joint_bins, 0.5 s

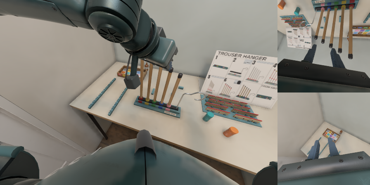R joints 123 7 -62 56 81 -90 -156, 554 11 1379, 65 37 -67, 49 -87 0, 27. L joints 126 25 -92 124 79 -62 -107, 389 -55 1139, 58 -46 -67, 62 79 0, 45. Torso joints 360. Base. Head 3 46. Camera 110 4 1289, 70 3 -72, 5 -100 0

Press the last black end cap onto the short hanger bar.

done
